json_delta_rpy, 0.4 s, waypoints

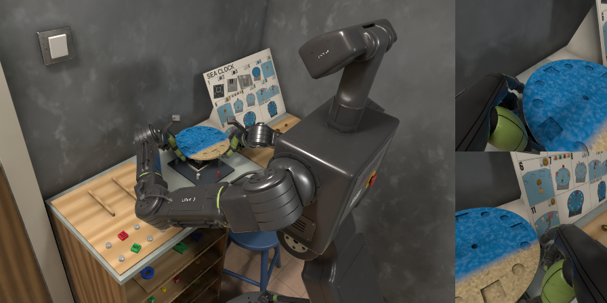R 448 -187 61, 46 24 -85, 50 -86 3, 43, tips 15 7 118, 15 87 119, 6 44 75, -10 40 67, -22 39 60. L 567 -66 62, -30 -52 -80, -87 50 0, 63, tips 14 6 124, 16 -100 124, 6 -44 74, -10 -41 66, -22 -39 59. Base. Camera -164 679 864, 45 -65 -61, -77 -63 9

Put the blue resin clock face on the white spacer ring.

{"right": {"position": {"x": -7.7, "y": 17.0, "z": -1.9}, "rotation": {"roll": 0.0, "pitch": -0.5, "yaw": 2.6}, "grip": 0.43, "thumb": {"thumb_x": 0.3, "thumb_y": -0.2, "thumb_z": -0.4}, "index": {"index_x": 1.6, "index_y": -2.1, "index_z": -0.6}, "middle": {"middle_x": -0.8, "middle_y": 0.0, "middle_z": -0.4}, "ring": {"ring_x": 0.0, "ring_y": 0.0, "ring_z": 0.3}, "little": {"little_x": 0.2, "little_y": 0.0, "little_z": 0.1}}, "left": {"position": {"x": -13.2, "y": 20.5, "z": 0.8}, "rotation": {"roll": 0.0, "pitch": -0.3, "yaw": 2.4}, "thumb": {"thumb_x": 0.6, "thumb_y": 0.2, "thumb_z": -0.3}, "index": {"index_x": 1.0, "index_y": -2.0, "index_z": 0.0}, "middle": {"middle_x": 0.0, "middle_y": 0.0, "middle_z": 0.1}, "ring": {"ring_x": 0.0, "ring_y": 0.0, "ring_z": -0.5}, "little": {"little_x": 0.2, "little_y": 0.0, "little_z": 0.0}}, "base": {"forward": 0.0, "left": -0.2, "turn_left": 0.0}}
